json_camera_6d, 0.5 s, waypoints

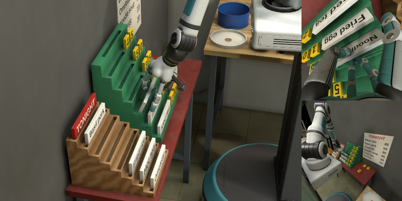R -1 -45 1821, -44 61 66, -87 -47 -15, 10, tips 0 -14 146, 94 -30 142, 8 11 146, -8 10 147, -93 -30 143. Base. Camera 1191, -1 -82 -58
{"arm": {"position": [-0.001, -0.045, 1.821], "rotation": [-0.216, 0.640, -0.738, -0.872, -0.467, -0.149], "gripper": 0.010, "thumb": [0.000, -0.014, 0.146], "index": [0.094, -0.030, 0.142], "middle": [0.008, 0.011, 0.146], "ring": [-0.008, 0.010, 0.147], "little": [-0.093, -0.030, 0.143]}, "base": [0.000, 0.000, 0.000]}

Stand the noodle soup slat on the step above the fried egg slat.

{"arm": {"position": [-0.005, -0.041, 1.831], "rotation": [-0.235, 0.580, -0.780, -0.873, -0.478, -0.092], "gripper": 0.000, "thumb": [0.000, -0.008, 0.143], "index": [0.094, -0.030, 0.143], "middle": [0.008, 0.007, 0.145], "ring": [-0.008, 0.005, 0.145], "little": [-0.093, -0.030, 0.143]}, "base": [0.000, 0.000, 0.000]}
